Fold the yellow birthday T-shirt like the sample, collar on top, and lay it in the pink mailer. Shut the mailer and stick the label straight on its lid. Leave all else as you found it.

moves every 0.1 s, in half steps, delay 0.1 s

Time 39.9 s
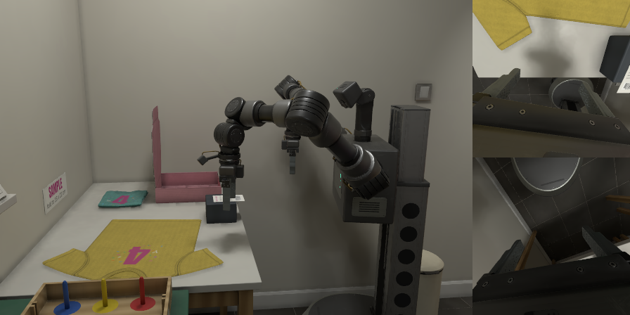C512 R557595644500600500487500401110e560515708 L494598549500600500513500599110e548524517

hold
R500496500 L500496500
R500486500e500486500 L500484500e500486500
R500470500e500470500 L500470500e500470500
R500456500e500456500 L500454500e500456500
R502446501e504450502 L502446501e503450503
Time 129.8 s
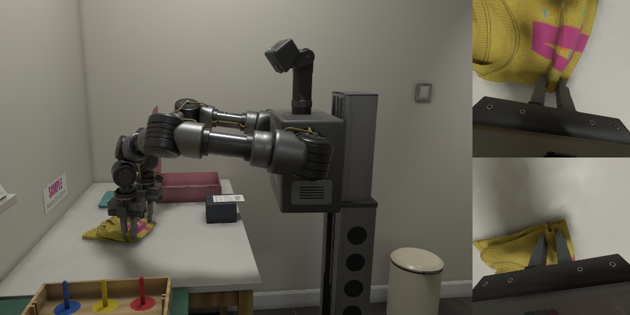C512 R419627585498600493599501484014e452536637 L413627551501600507599500485015e453537504

R502506501500500500494 L500504500500500500494
hold
hold
R500506500
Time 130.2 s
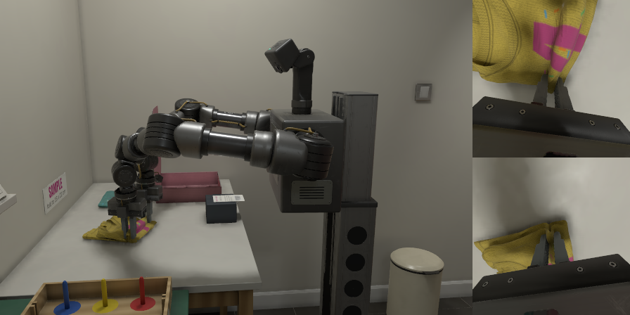C512 R419627585498600493599501484011e452536637 L413627551501600507599500485013e453537504

R500506500501500498495 L499504497500500500494
hold
hold
hold
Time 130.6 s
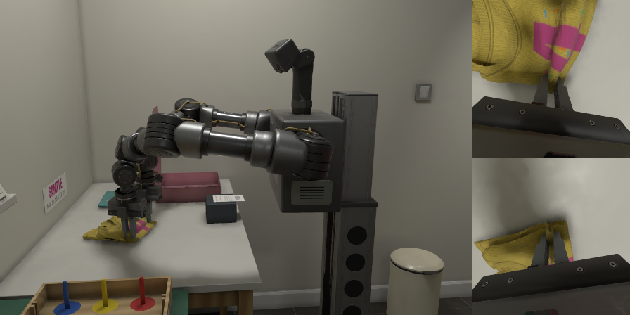C512 R419627585499600493599500484011e452536637 L413627551501600507599500485013e453536503

hold
R500492500 L500490500e503482503
R499478502 L498474499e504476502
R497464501 L496462500e505472504
R496460500 L496460500
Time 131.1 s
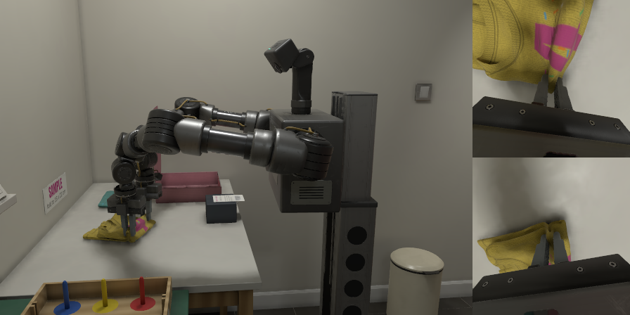C512 R418624585499600493599500484010e452534637 L413624551501600507599500485012e453534504

R493456501 L495458502
R495458502 L493458501
R493458501 L493458501
R493460501 L493460501
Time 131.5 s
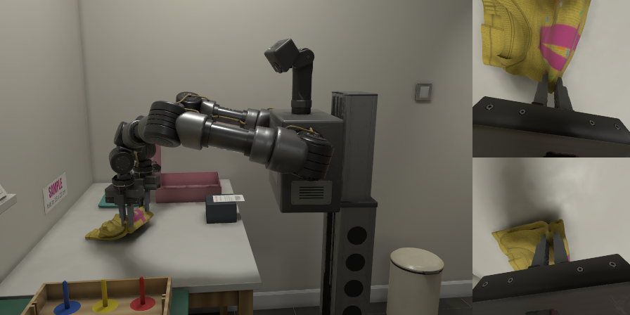C512 R417616585499600493599500484010e453529637 L412616551501600507599500485012e454529504

R493460501 L493460501
R493458501 L494458499
R498448499e511462496 L498448499
R503438499e518446495 L503438499
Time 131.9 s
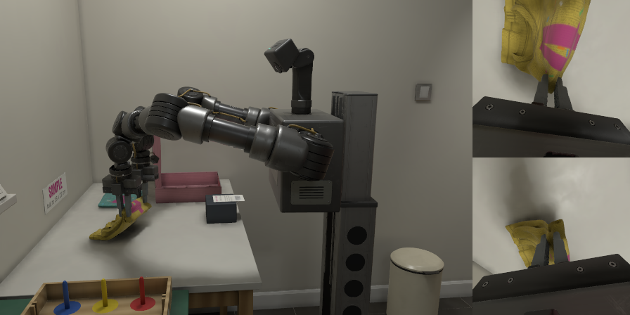C512 R416606585499600493599500484010e455522636 L410606551501600507599500485012e456523506

R507434499e521438492 L507434499
R509434500e520444494 L509432500
R507432499 L506432501e521446507
R506434501e522452495 L507436499e523446508
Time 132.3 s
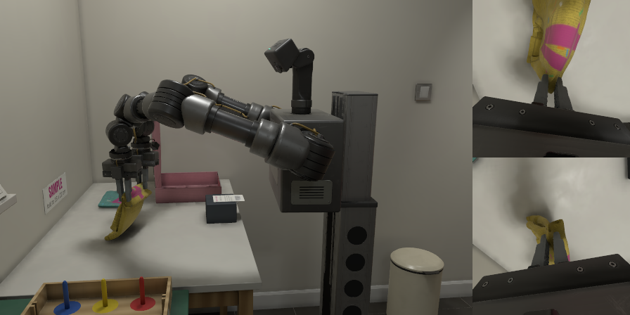C512 R417594585499600493599500484010e458513636 L412594551501600507599500485012e458516506

R512440499500498500500e525450494 L516442498e523452497
R521446496500496500500e525454498 L526446496500498500500
R527450494500494500500e523462504 L531448494500496500500
R526450496500494500500e520466505 L531448494500494500500e524454480
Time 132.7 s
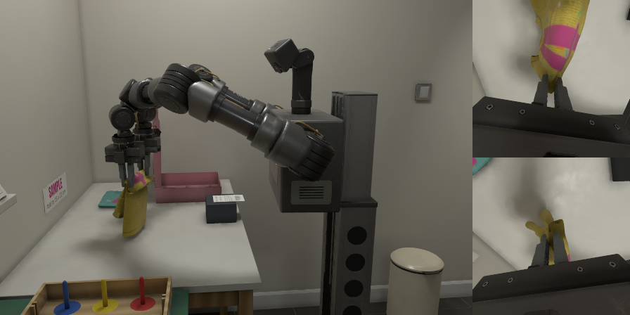C512 R421581584499600493599500487010e464502635 L416581550501600507599500486012e463505505

R523450497500494500500e521466503 L531450494500494500500e525454483
R526450496501494498500e525460498 L531450494500494500500e525458483
R526450496501494498500e530456496 L533450495501496498500
R524452495e529460498 L529454493500496500500
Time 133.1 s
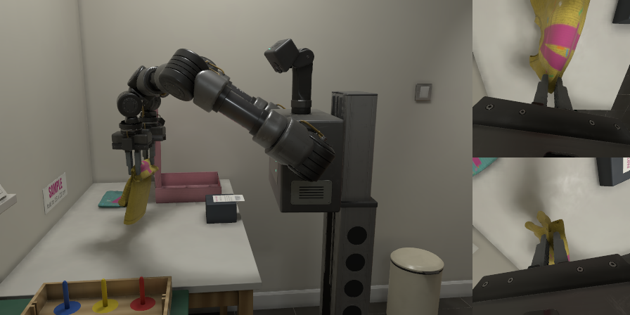C512 R425573584499600493600500490010e467497635 L421573550500600507599500490012e467498502

R514468498500498500500e520476500 L520470496
R507488499e508490501 L507488499500498500500e511486500
L499500502
hold
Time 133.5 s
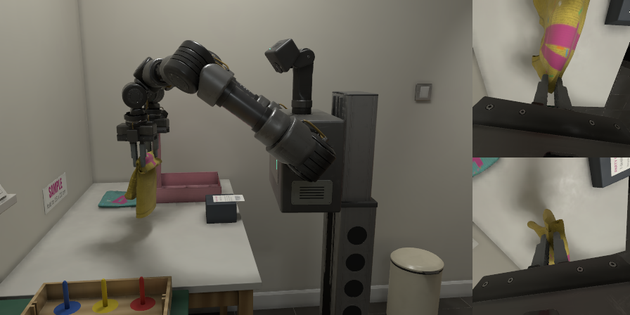C512 R428567583499600493600500491010e471491635 L425567549500600507600500492012e471493500

hold
hold
hold
hold
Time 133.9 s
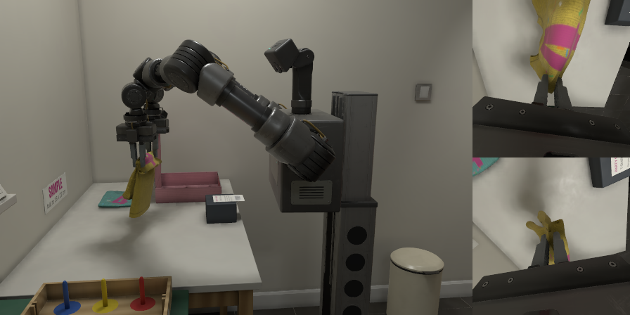C512 R427567583499600493600500491010e471491635 L424567549500600507600500492012e471493500

hold
hold
hold
hold
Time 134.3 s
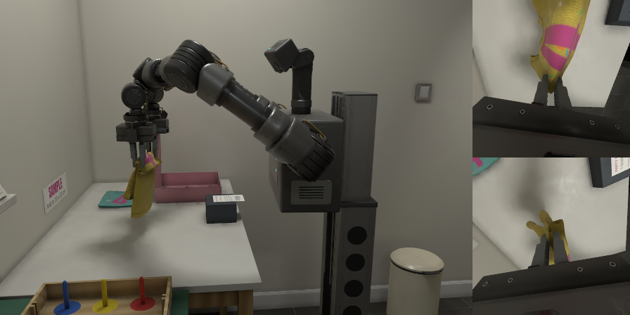C512 R427568583500600493600500491010e471491635 L424568549500600507600500492012e471493500

hold
hold
hold
hold
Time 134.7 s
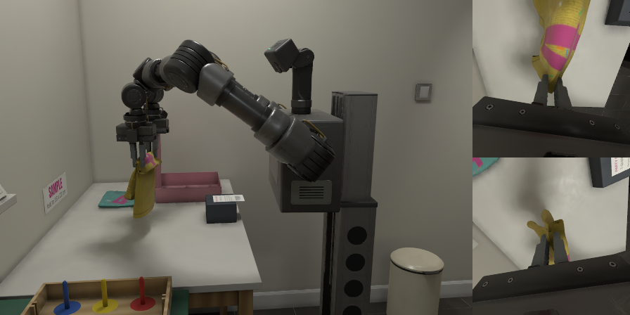C512 R427568583500600493600500491010e471491635 L424568549500600507600500492012e471493500

hold
hold
hold
hold
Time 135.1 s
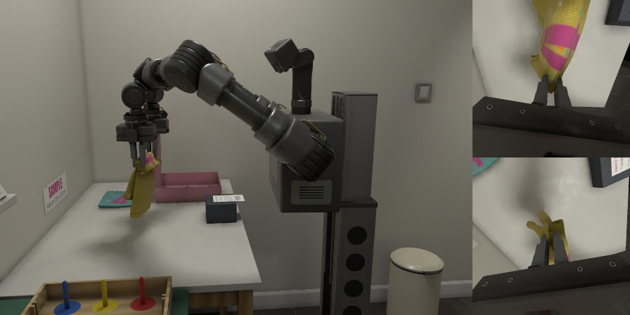C512 R427568583499600493600500491010e471491635 L424568549500600507600500491012e471493500

hold
hold
hold
hold
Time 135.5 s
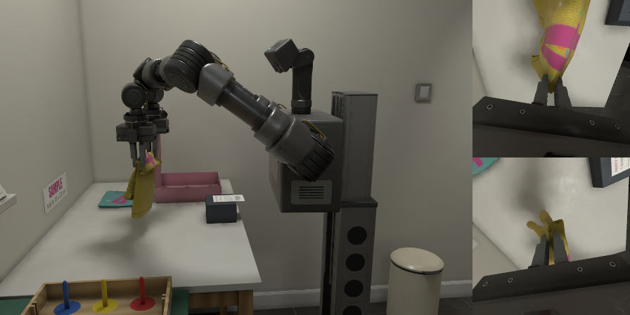C512 R427568583499600493600500491010e471491635 L424568549500600507600500491012e471493500

hold
hold
hold
hold
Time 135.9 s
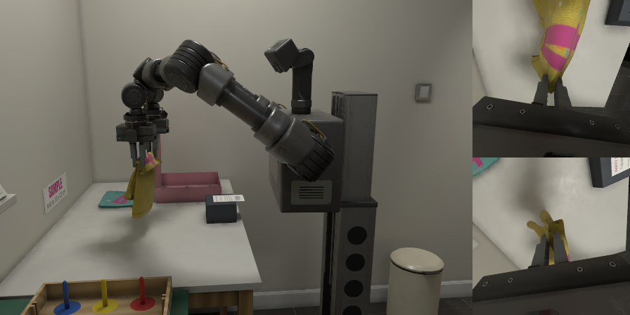C512 R427568583499600493600500491010e471491635 L424568549500600507600500491012e471493500

hold
hold
hold
hold
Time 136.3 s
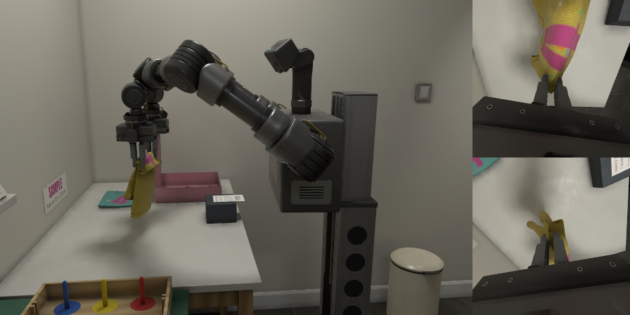C512 R427568583499600493600500491010e471491635 L424568549500600507600500491012e471493500

hold
hold
hold
hold
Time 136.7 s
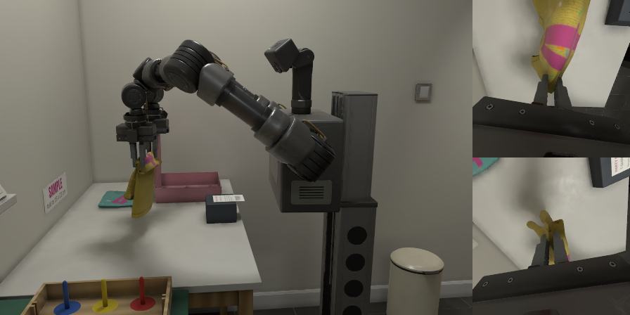C512 R427568583499600493600500491010e471491635 L424568549500600507600500491012e471493500

hold
hold
R516496498500492500500 L525494498500492500500
R530494496500486500500 L547492497500486500500e513484466
R539490496500482500500 L563488498500482500500e520476461
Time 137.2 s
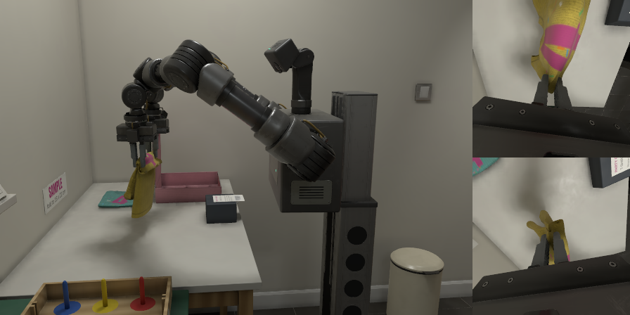C512 R428568583500600493600500493010e471491635 L426567549500600507600500493012e471493499

R542488495500482500500 L564490498500482500500e520478465
R542490495498480499500 L563492498501482498500
R539492496498482499500 L560492499501482498500
R537492495500482500500 L559492496501482498500
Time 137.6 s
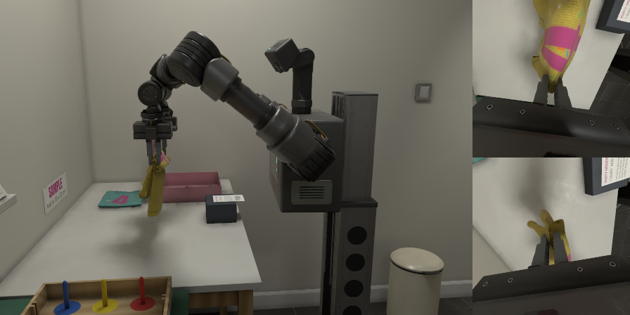C512 R436566582500600493600500506010e474488638 L438566549499600507600501506012e475489491

R539492496500482500500 L561492497500482500500
R542492495501482498500 L561490497500482500500
R541490497501482498500 L561490497500482500500
R539490496500482500500 L561492497499482497500
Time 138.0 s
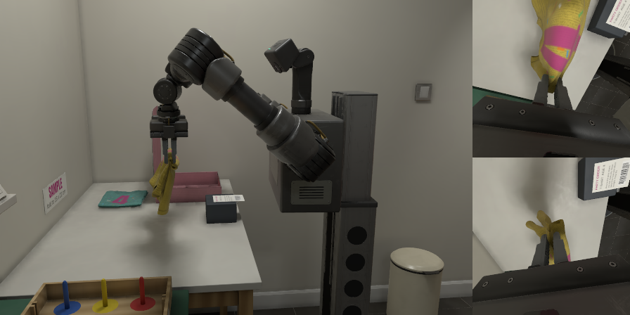C512 R445564581502600493598500519010e476486641 L452564548498600507598501520012e477487484

R535492496500482500500 L556492497499484497500e514488484
R523496497500488500500 L538494499501488498500e511490490
hold
hold
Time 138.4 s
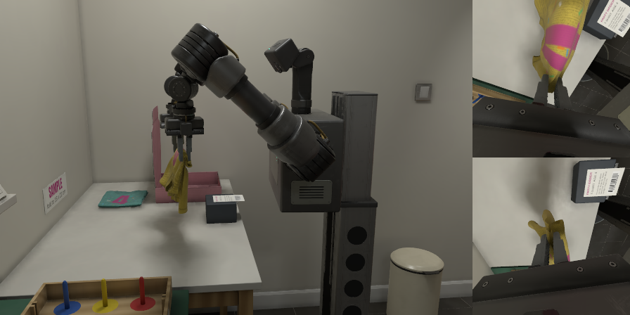C512 R451563581502600493596500529009e477485642 L461562548498600507596500528012e479485482

R498500499 L498500499
R500500500
hold
hold
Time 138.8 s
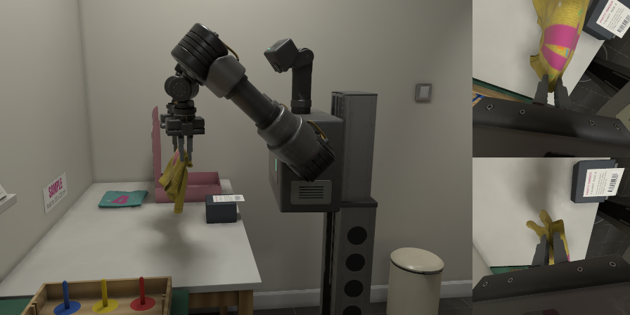C512 R451563581502600493596500529009e477485643 L461562548498600507596500529012e479485482

L500500500
B501500497
B503500487
B506500475
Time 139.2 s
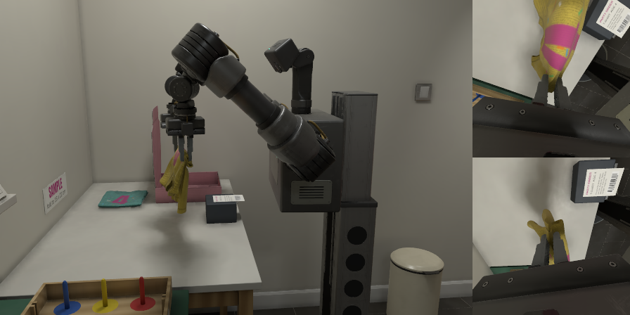C512 R451563581502600493596500528009e478485644 L461562548498600507596500528012e478485483

B507500473
B505500483
hold
B500500499
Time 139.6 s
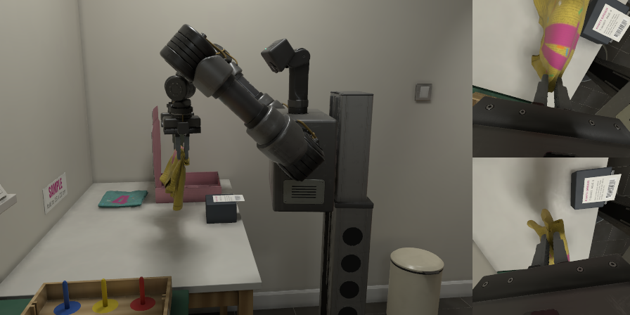C512 R449563589502600493597500522009e480485648 L457563555499600507597500523012e471485487

B500500498
B501500495
B502500493
B503500491
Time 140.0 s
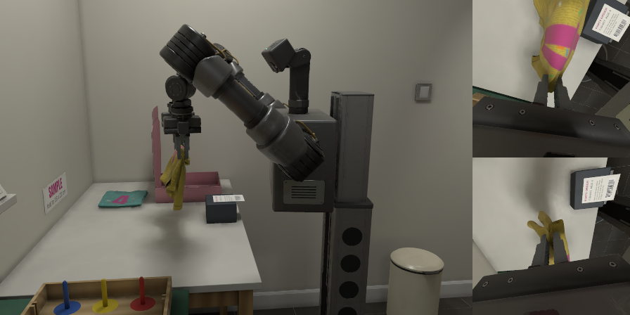C512 R450562588501600493598500522009e481485649 L457562555498600508598500522012e471485488

B503500491
B503500489
B503500488
B503500486
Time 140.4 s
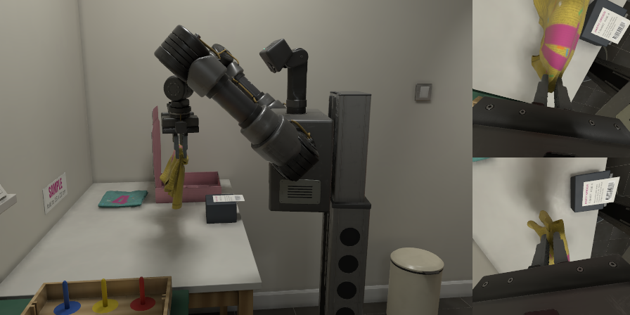C512 R449563592501600493598500519009e482485651 L456562558499600507598500519012e467485491

B504500486
B504500485
B504500484
B504500483
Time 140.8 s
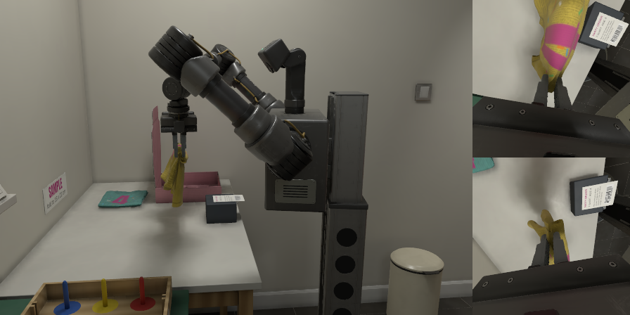C512 R449563597501600493599500514009e485485655 L454562563499600507599500515012e462485496

B505500483
B505500482
B505500482
B505500482
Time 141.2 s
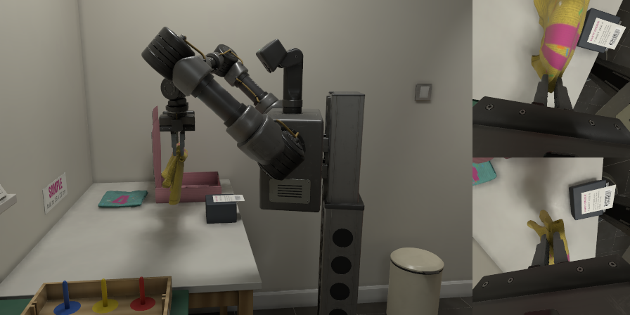C512 R449563603501600493600500509009e487485659 L452562569499600508600500510012e456485501

B505500482
B504500482
B504500482
B505500483
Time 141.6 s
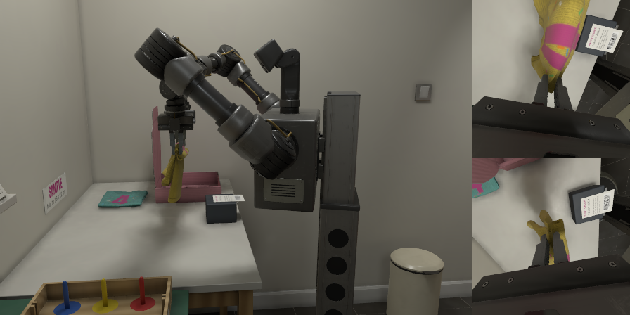C512 R449563609500600493600500504009e491485663 L450562575500600508600500504012e451485507

B505500483
B504500484
R500500500500500500496 B504500484
B504500486
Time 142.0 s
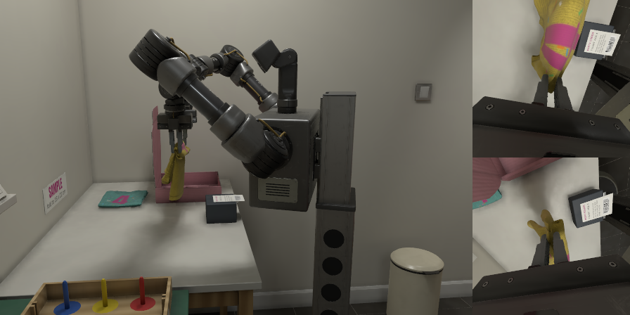C512 R449563614500600493600500500009e493485666 L449562580500600508600500500012e447485511

B504500487
B503500488
B503500489
B502500490
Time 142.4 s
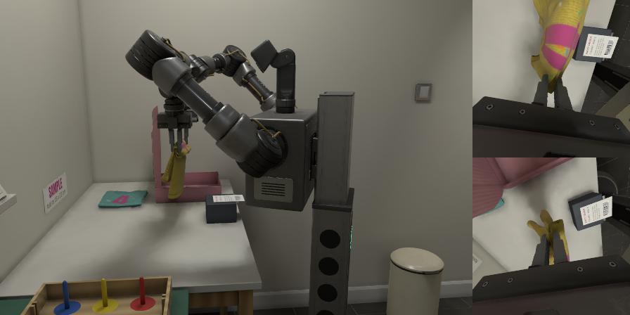C512 R450563619500600493600500495009e496485669 L448562585501600507600500496012e443485517

B502500492
B502500493
B502500495
B501500496
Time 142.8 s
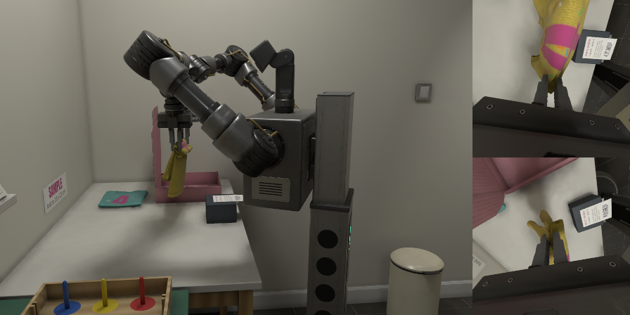C512 R450563622500600493600500493009e497485670 L448562587501600507600500494012e442485519

hold
hold
hold
hold
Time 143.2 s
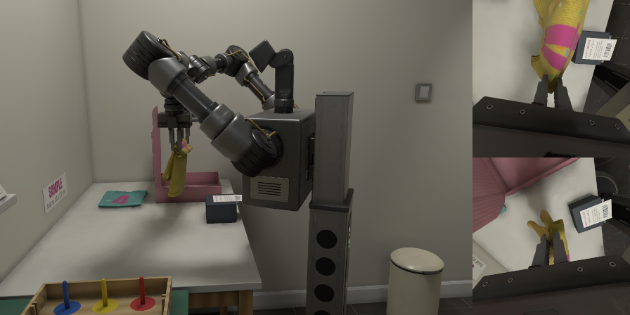C512 R451563623499600493600500493009e498485671 L448562588501600507600500493012e441485520

hold
hold
hold
hold
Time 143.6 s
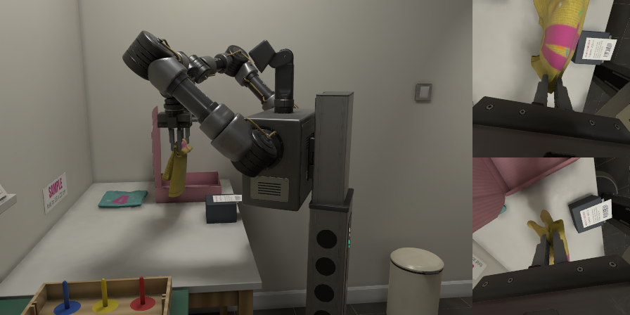C512 R450563623500600493600500493009e498485671 L448562588501600507600500493012e441485520

hold
hold
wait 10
B500500498
B500500496
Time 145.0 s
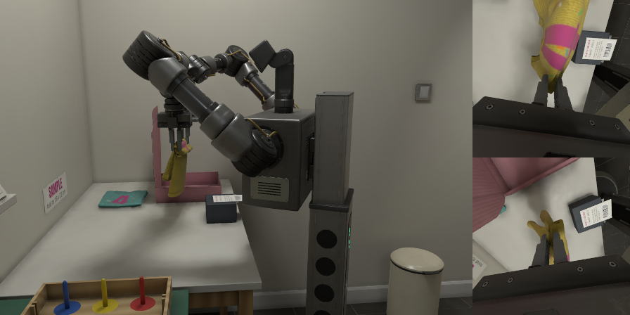C512 R450563623500600493600500493009e498485671 L448562588501600508600500493012e441485520

B500500496
hold
hold
hold
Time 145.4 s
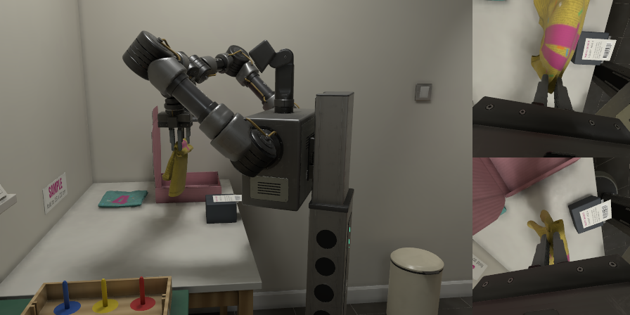C512 R451563624499600493600500492009e498485671 L448562589501600507600500492012e441485521

hold
hold
hold
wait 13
B492500496
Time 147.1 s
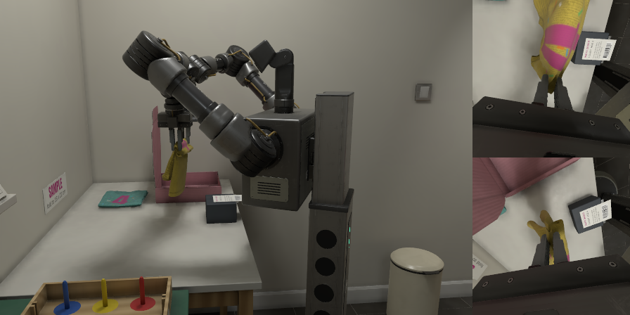C512 R451563623499600493600500492009e498485671 L448562589501600507600500492012e441485521

B478500489
B462501482
B451501476
R512494499 L512494499 B447501475
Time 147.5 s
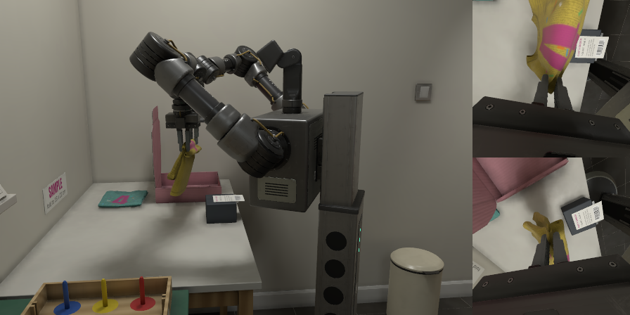C512 R466563623499600493599500487009e516485668 L461563589501600507599499487012e451485521

B450501477
B459501480
B474500487
B490500494
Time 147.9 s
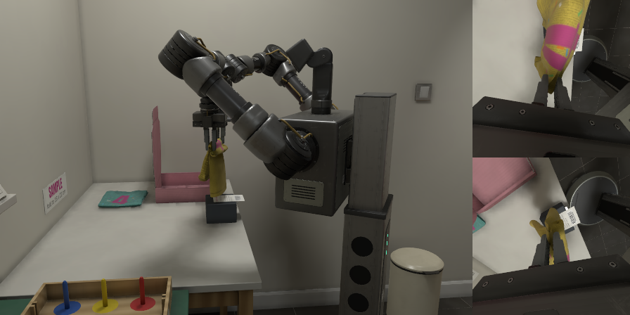C512 R487562621498600493598501481009e538485664 L480562587501600508598500482012e465485520

B499500493
B502500482
B502500469
B502500458
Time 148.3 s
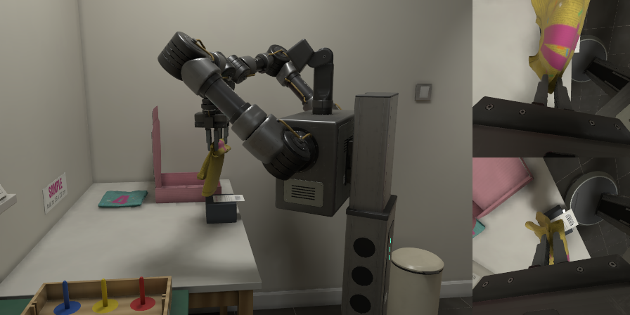C512 R488563625499600493597500477009e543485665 L480563592502600507597499477012e463485526

B503500448
B503500440
R499500502 B504500433
L499500502 B504500427
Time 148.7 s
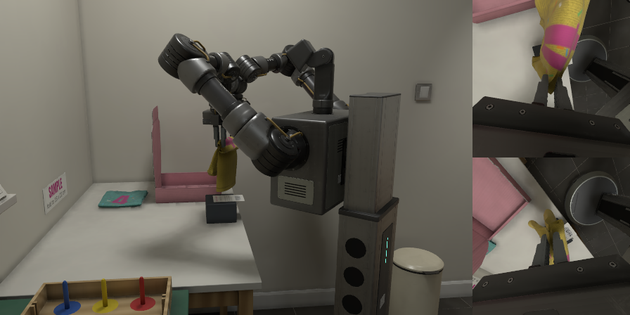C512 R501563640497600494592500460009e562485670 L487563609503600507592500461012e459485546

B504500423
B504500420
L503500499 B505500419
R500500500 B505500421
